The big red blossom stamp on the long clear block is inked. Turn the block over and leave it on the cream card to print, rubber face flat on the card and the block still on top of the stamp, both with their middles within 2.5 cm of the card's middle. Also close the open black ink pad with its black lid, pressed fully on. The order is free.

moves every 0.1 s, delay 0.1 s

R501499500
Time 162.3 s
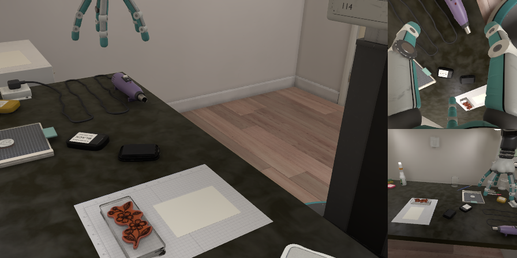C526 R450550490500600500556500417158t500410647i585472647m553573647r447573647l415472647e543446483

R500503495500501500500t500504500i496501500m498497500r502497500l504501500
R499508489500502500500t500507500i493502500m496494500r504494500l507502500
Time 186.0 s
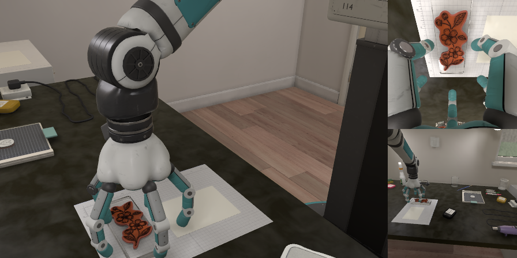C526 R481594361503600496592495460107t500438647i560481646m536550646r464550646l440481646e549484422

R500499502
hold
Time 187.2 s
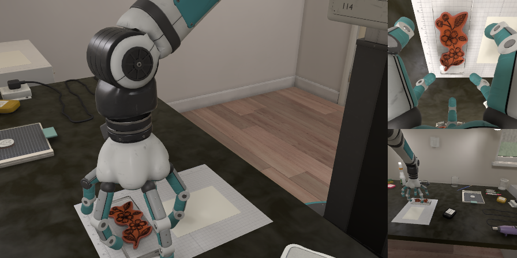C526 R480594361503600496592495460138t500402638i585473641m526535646r448572642l459487647e549484422

Rt500494498r495507496
Rt500494498i505498498r496505497
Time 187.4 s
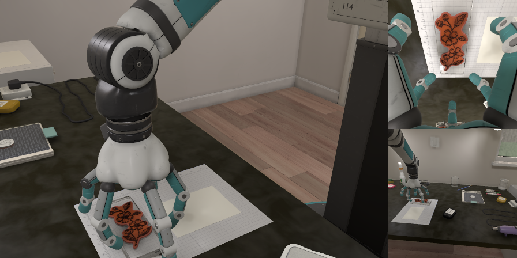C526 R480594361503600496592495460146t500399637i593470638m526535646r443579639l459487647e549484422

Rt500494498i504499499r497504498
Ri503499499r498502499
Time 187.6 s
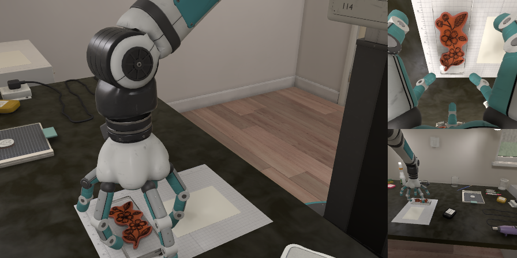C526 R480594361503600496592495460151t500395636i596469637m526535646r441582637l459487647e549484422

R501503502500501501500t500496498i503499499r498502499
R501508502499502501500t500496497i503499499r498502499
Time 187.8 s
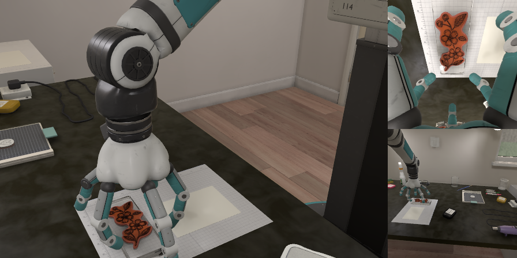C526 R480594361503600496592495460155t500391635i598468636m526535646r439584636l459487647e549484422

R501512502499502501500t500496497
R501513502t500496497i503499499r499502499
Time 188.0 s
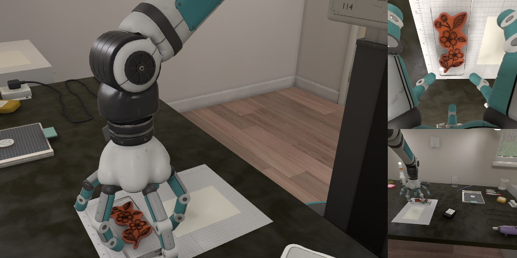C526 R481595361502600495591496459157t500389634i600467636m526535646r438585636l459487647e549485422

R501511501t500497497i503499499r499502499
R500509501t500497497r499502499
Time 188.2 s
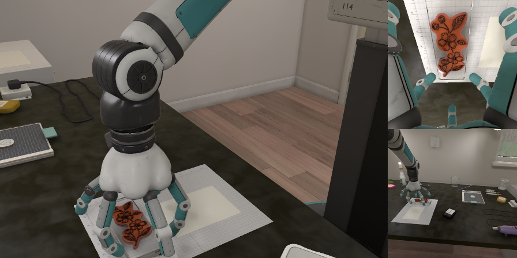C526 R481598362502600495591496458158t500387632i602467635m526535646r437586635l459487647e549486422

Rt500497497i503499498r499502499
Rt500497497i503499498r499502499
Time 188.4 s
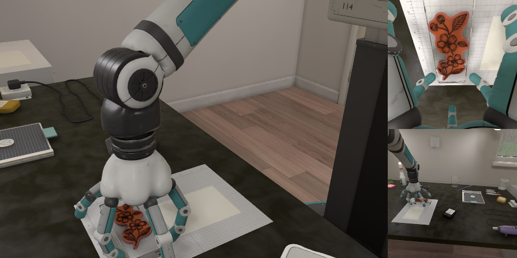C526 R481601362502600495591496458158t500385629i604466634m526535646r437587635l459487647e549489422

Ri503499498r498502499
R501499501r498502499
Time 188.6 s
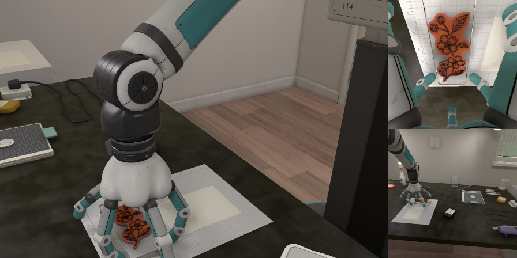C526 R481601362502600495591496458158t500382628i605466633m526535646r436588634l459487647e549489422

Ri502499498r498502498
Ri502499498r498503498
Rm498497501l503501501
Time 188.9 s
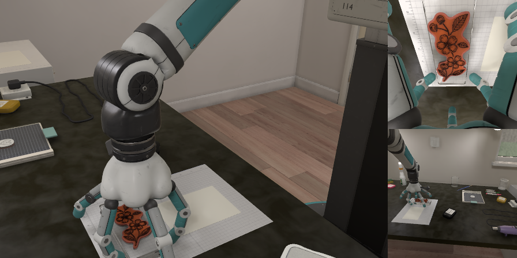C526 R481601362502600495591496458158t500382627i606465633m526535646r434590633l459487647e549489422

Ri502500498
Rm498497501r499502498l503501501
Rm498497500r499502498l504501500
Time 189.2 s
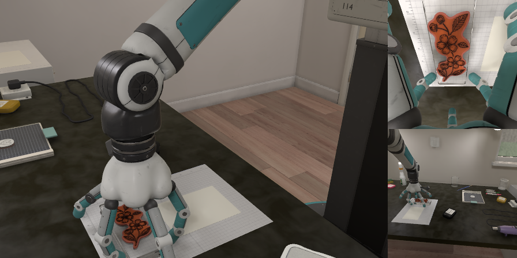C526 R481601362502600495591496458158t500382627i606465633m524533647r433592631l461487647e549489422

Ri502499498m497496500l505502500
Ri502499499l505502500
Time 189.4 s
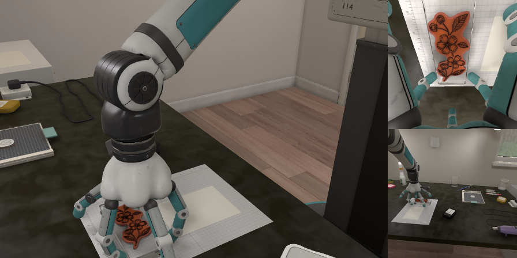C526 R481601362502600495591496458158t500382627i605466633m523532647r433592631l462488648e549489422

Rm497496500l505502499
Rl506502499
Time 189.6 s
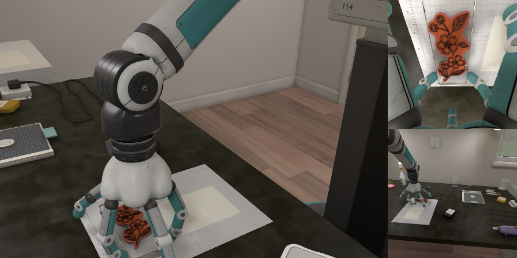C526 R481601362502600495591496458158t500382627i606465633m522530647r433592631l465489648e549489422

Ri503499498m497497500
Rm497497500
Rm496496500
Ri502499498
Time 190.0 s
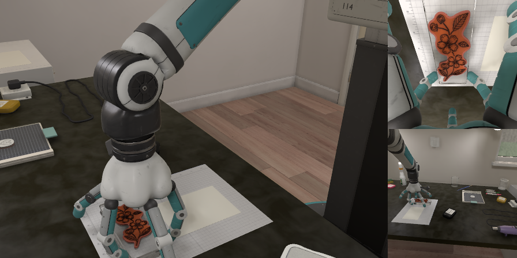C526 R481601362502600495591496458158t500382627i609464631m522529649r433592631l465489648e549489422

Ri502499498
hold
R500497502
R500492502
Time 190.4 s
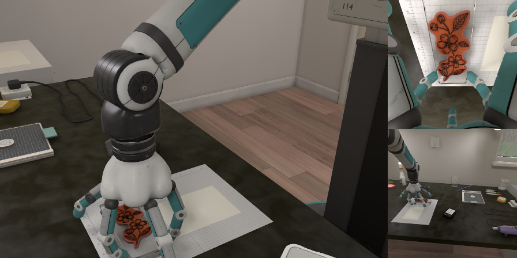C526 R481601362502600495591496458158t500382627i609464631m522529649r433592631l465488648e549489422

R499486503
R499481504500500501500
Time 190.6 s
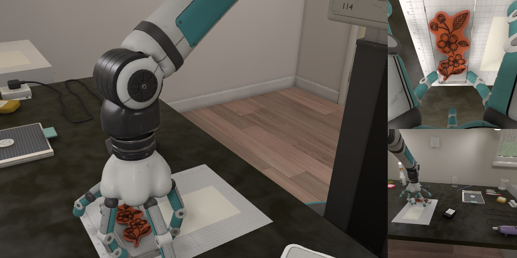C526 R481600362502600495591496458158t500382627i609464631m522529649r433592631l465488648e549488422

R498477506502500501500
R497474507504500502500
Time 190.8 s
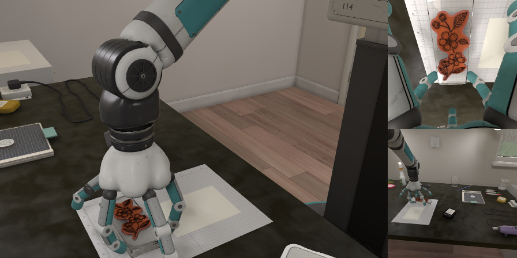C526 R480597362501600495591497458158t500382627i609464631m522529649r433592631l465488648e549484422

R495472510507501504500
R494470513509501504500
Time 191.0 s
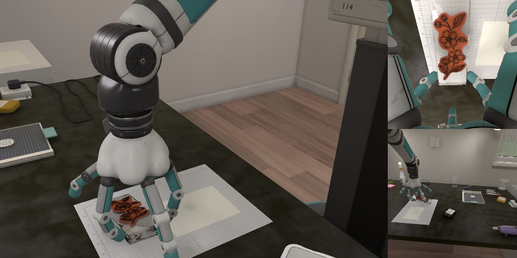C526 R479591364500600498591499458158t500382627i609464631m522529649r433592631l466488648e549480422

R491468517510500505500
R488469522510500505500
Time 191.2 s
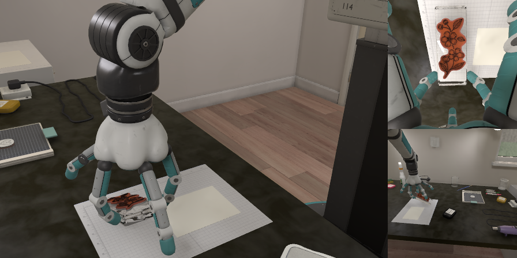C526 R478585366497600504590505458158t500382627i609464631m522529649r433592631l466488648e550477422

R486472525509500504500
R484476528507500503500
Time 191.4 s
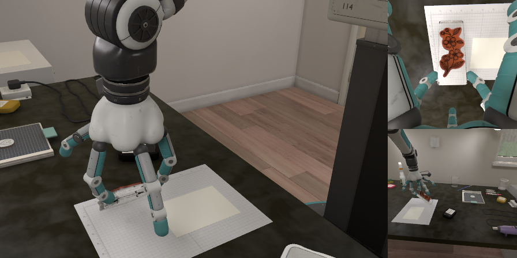C526 R475579371493599512590511458158t500382627i609464631m522529649r433592631l466488648e551473423

R487479524504502502500
R492481517500507500500
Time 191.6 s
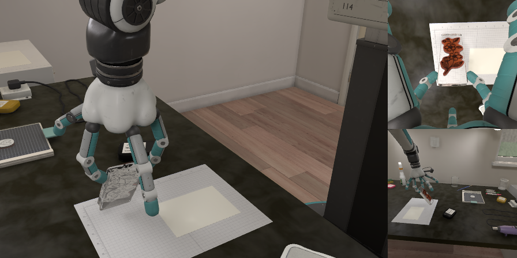C526 R472574377491598517590515459158t500382627i609464631m522529649r433592631l466488648e550470424

R498485509497512499500
R501490504496515498500
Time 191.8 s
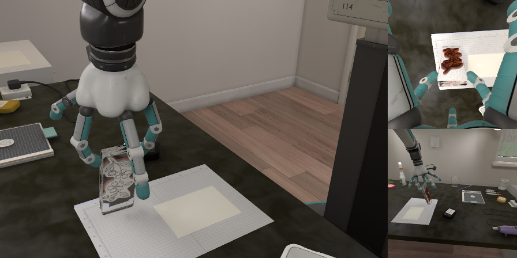C526 R470570380491598518588516455158t500382627i609464631m522529649r433592631l466488648e550468426

R503494503495517498500
R504495502494518498500
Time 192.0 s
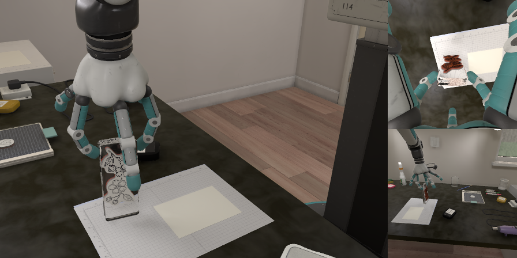C526 R470568381494599516583513445158t500382627i609464631m522529649r433592631l466488648e549467428

R506495501494519498500
R507496500494518499500
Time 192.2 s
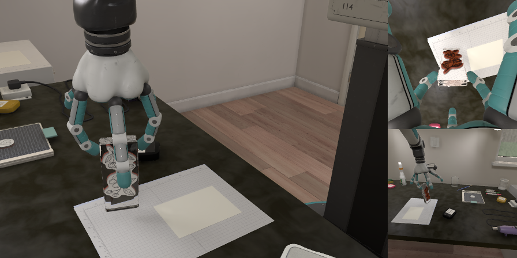C526 R471567381498599512575510434158t500382627i609464631m522529649r433592631l466488648e549466429

R508498501494518499500
R507497501494518500500
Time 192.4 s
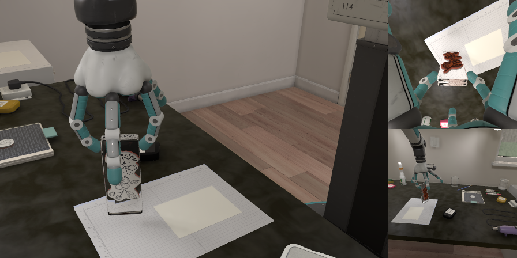C526 R472567381500600508565506424158t500382627i609464631m522529649r433592631l466488648e549464430

R507498501495518500500
R508498500495518500500
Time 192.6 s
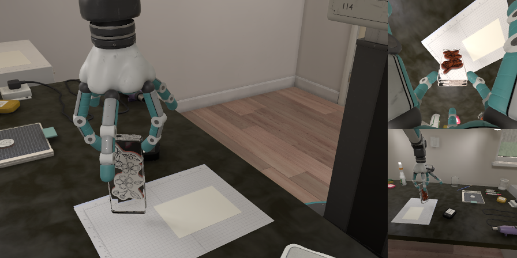C526 R474567381501600504554503416158t500382627i609464631m522529649r433592631l466488648e550461431

R508498500494518501500
R508498500494518502500
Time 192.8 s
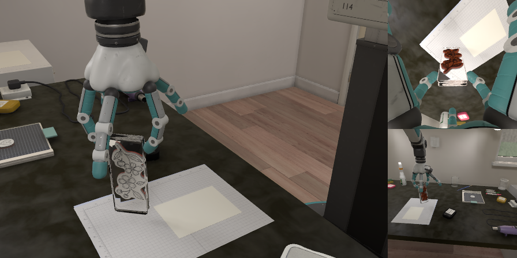C526 R476567380501600500542500409158t500382627i609464631m522529649r433592631l466488648e550458432

R508498500494518502500
R508499500495518502500
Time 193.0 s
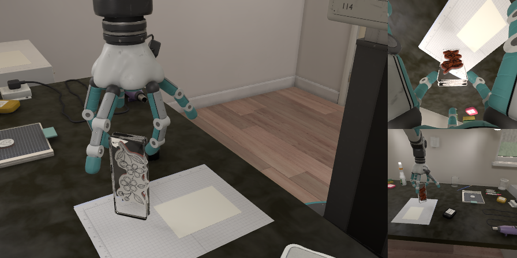C526 R477567380499600496529496404158t500382627i609464631m522529649r433592631l466488648e552455433

R508499500495518502500
R508499499495518502500
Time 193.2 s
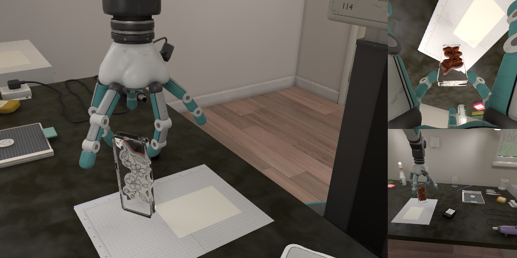C526 R479567379497600492516493402158t500382627i609464631m522529649r433592631l466488648e553452434

R507498499495518503500
R508499499495517503500
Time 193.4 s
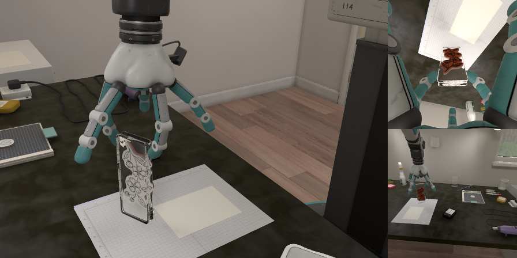C526 R480567379494599489502489401158t500382627i609464631m522529649r433592631l466488648e555449435

R508499498496517504500
R508499498496518504500
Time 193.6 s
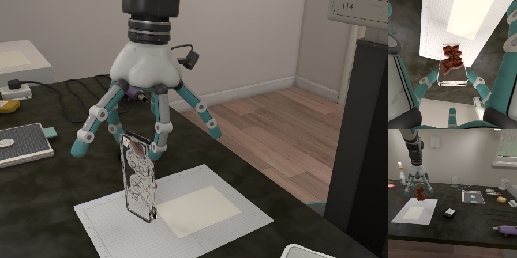C526 R482567378490599487490486402158t500382627i609464631m522529649r433592631l466488648e556446435

R508499498496517504500
R507499499497515503500
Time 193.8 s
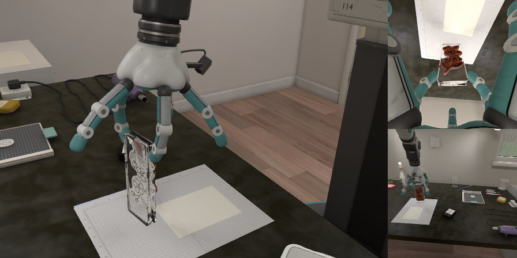C526 R483567378485598486477482404158t500382627i609464631m522529649r433592631l466488648e558444435

R506499499498511503500
R506499499499508502500
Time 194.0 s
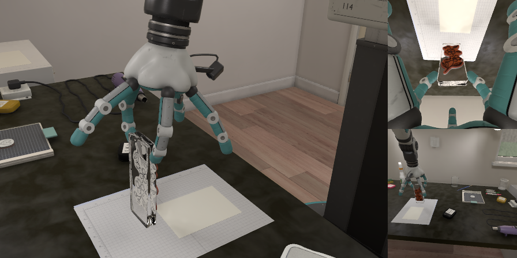C526 R484567377481597485467479408158t500382627i609464631m522529649r433592631l466488648e560443435

R505499499499504501500
hold
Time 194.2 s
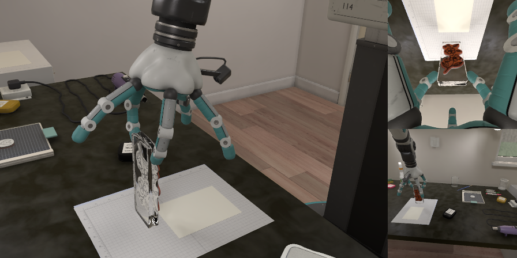C526 R485567377478597486461478410158t500382627i609464631m522529649r433592631l466488648e561442434

hold
hold
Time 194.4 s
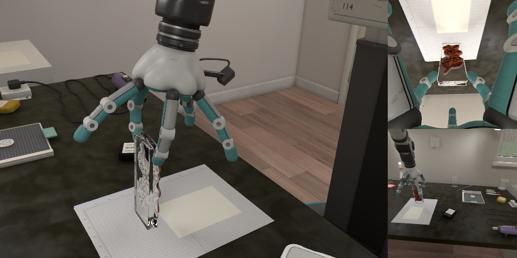C526 R486567376478596486460478411158t500382627i609464631m522529649r433592631l466488648e561441434

R503500503
R507502504
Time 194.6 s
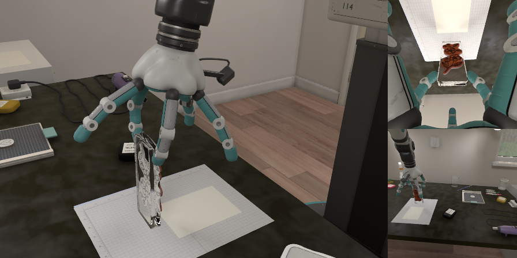C526 R486567376478597486461478411158t500382627i609464631m522529649r433592631l466488648e561441434

R508506504500499501500
R507509504501498500500
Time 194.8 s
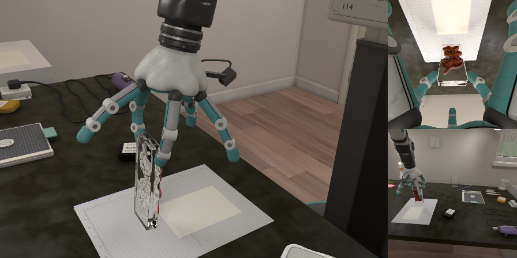C526 R487568377478596486461478411158t500382627i609464631m522529649r433592631l466488648e562441434

R504510503
R501507502
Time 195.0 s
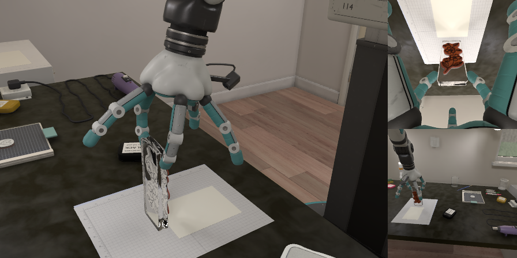C526 R489570377478597486462478410158t500382627i609464631m522529649r433592631l466488648e562441434

R504503503
R508502506
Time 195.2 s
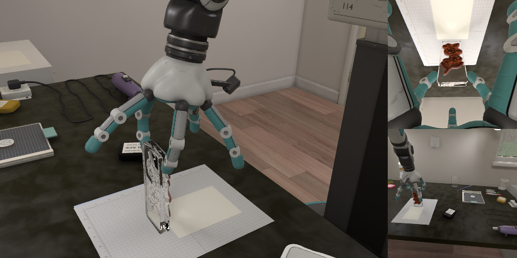C526 R489572377478597486462478410158t500382627i609464631m522529649r433592631l466488648e561442433

R513502508
R516503511
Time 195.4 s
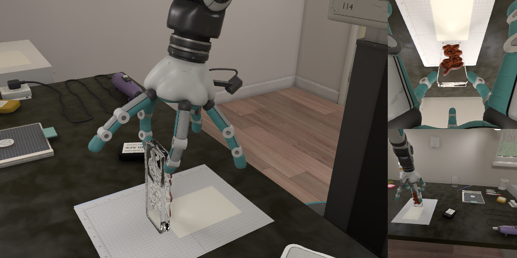C526 R490572378478597486462478410158t500382627i609464631m522529649r433592631l466488648e562441434

R521505514
R525507516500499499500
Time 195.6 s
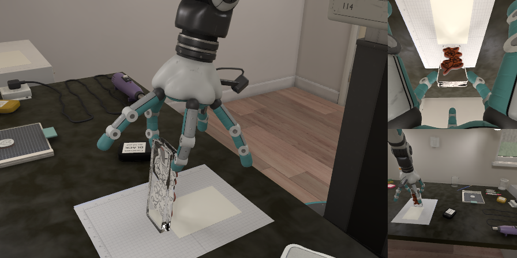C526 R493572380478597486462478410158t500382627i609464631m522529649r433592631l466488648e563439434

R526511517501499497500
R525515516502499496500
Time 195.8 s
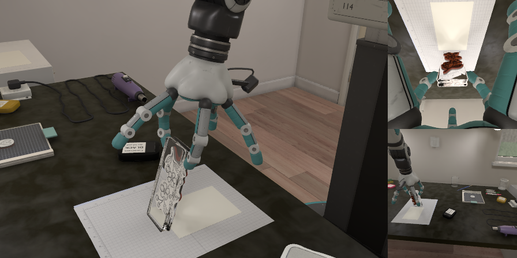C526 R498574383478597486463478410158t500382627i609464631m522529649r433592631l466488648e565437435

R523518515503499496500
R522521514503500495500
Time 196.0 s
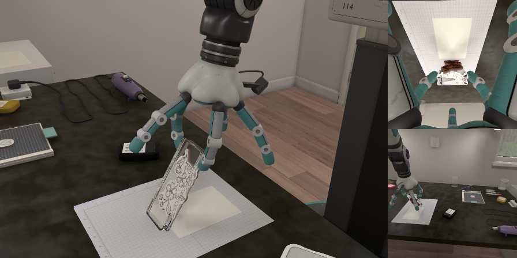C526 R504577386481597487463480409158t500382627i609464631m522529649r433592631l466488648e565437435

R519523512503500495500
R516525510502499496500
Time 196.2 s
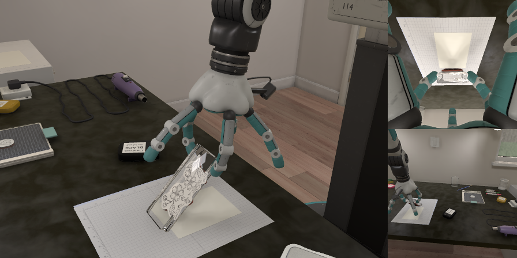C526 R509582389484598489462484409158t500382627i609464631m522529649r433592631l466488648e565438435

R513524509502499497500
R509522507502500497500
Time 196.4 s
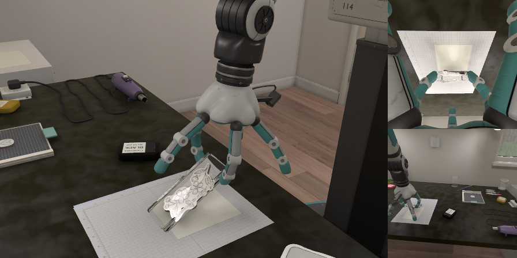C526 R512587391487599491462486408158t500382627i609464631m522529649r433592631l466488648e563440433

R506519505502500497500
R505516504
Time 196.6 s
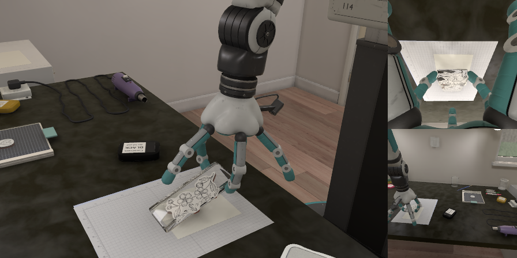C526 R514592393489599492462489408158t500382627i609464631m522529649r433592631l466488648e562443432

R503511503
R503509503
